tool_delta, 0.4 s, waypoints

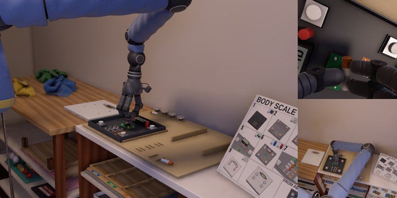R -74 520 1621, -10 99 -8, -53 -12 -84, 6, tips 0 -17 159, 15 12 160, -15 12 160. Base. Camera 588, 0 26 97, 100 -2 0

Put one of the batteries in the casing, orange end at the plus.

R450570516493498537494t500505498i500496498m500497498 B500500500
